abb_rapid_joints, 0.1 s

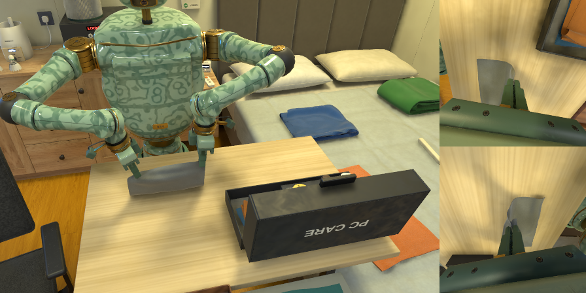R joints 90 36 -86 107 -119 94 -67, 461 -95 115, -7 23 -97, -95 -31 -1, 2. L joints 109 33 -106 107 -110 86 -46, 474 113 134, 0 -9 -100, 100 -4 0, 2. Torso joints 272. Base. Camera 1301 -11 811, -79 17 -59, 21 98 0
T_ROB_R: MoveAbsJ [89.7,36.5,-86.4,106.5,-118.7,94.0,-67.1], vmax, fine, tool0;
T_ROB_R: g_MoveTo 2.5;
T_ROB_L: MoveAbsJ [108.6,33.5,-105.7,106.7,-109.9,86.2,-45.7], vmax, fine, tool0;
T_ROB_L: g_MoveTo 1.9;
Set_torso [271.7];
Set_base [0.0,0.0,0.0];

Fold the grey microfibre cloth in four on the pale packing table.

T_ROB_R: MoveAbsJ [89.1,35.0,-86.9,101.9,-118.5,92.8,-69.8], vmax, fine, tool0;
T_ROB_R: g_MoveTo 5.5;
T_ROB_L: MoveAbsJ [107.2,31.9,-106.1,102.0,-109.8,85.3,-48.3], vmax, fine, tool0;
T_ROB_L: g_MoveTo 0.0;
